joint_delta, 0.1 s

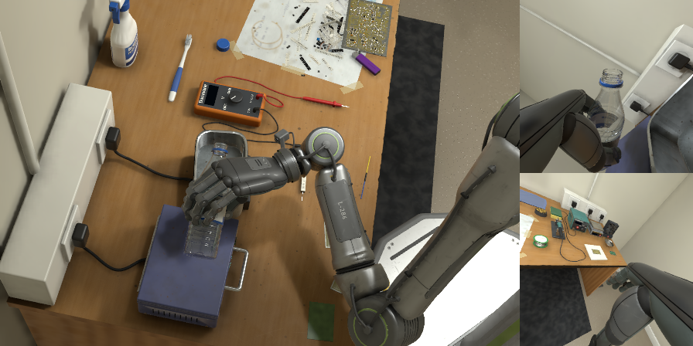R joints 27 46 95 42 -83 11, 688 -495 183, 0 0 -100, 100 0 0, 114, tips 18 -13 147, 25 124 148, 5 125 149, -15 125 145, -33 123 122. L joints -12 32 127 -50 -101 50, 355 648 145, -12 72 -68, -40 -67 -63, 46, tips 20 -23 148, 25 -84 149, 5 -89 149, -15 -86 144, -33 -83 130. Torso joints 736. Camera -138 1027 1391, 35 -36 -86, -57 -82 11

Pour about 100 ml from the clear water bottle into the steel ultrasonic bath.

R500500499500500499500 L537506502506476499485t499476495i499511498m500507499r500502500l500500500
